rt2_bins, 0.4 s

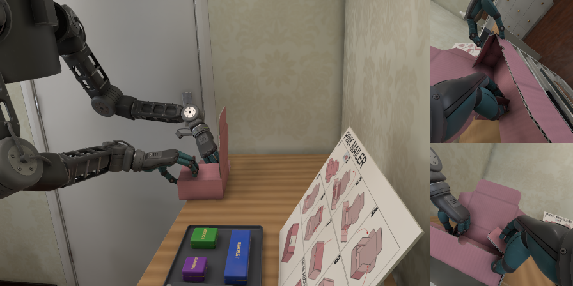R 426 18 892, 55 26 -80, 84 -9 54, 55, tips 15 14 124, 21 84 125, 4 83 125, -13 81 122. L 523 182 838, 42 1 -91, -6 100 -1, 0, tips 18 -43 122, 22 -55 123, 5 -53 124, -12 -53 120. Base. Camera 535 -976 1283, -1 96 -28, 100 -1 -7

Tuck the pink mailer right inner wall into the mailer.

0 128 129 124 78 153 128 109 128 126 128 128 130 128 128 129 128 128 129 128 128 128 128 128 128 128 255 128 128 128 128 128 128 128 128 128 128 128 128 128 128 128
